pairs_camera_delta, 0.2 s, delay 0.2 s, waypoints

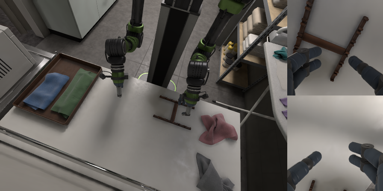R -128 -27 748, -8 53 85, -11 -85 52, 44, tips 0 -31 145, 12 30 147, -12 30 147. L 210 68 748, -9 54 84, 1 84 -54, 44, tips 0 31 145, 12 -30 147, -12 -30 146. Base. Camera 1628, 9 -48 -87

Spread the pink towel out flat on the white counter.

R: grip=+1 thumb thumb_x=+0 thumb_y=+0 thumb_z=+0 index index_x=+0 index_y=+1 index_z=-1 middle middle_x=+0 middle_y=+0 middle_z=+0 | L: position x=+27 y=+4 z=+4 rotation rx=-2.5 ry=-8.4 rz=-16.6 grip=+1 thumb thumb_x=+0 thumb_y=+0 thumb_z=+0 index index_x=+0 index_y=+0 index_z=+0 middle middle_x=+0 middle_y=+0 middle_z=+0
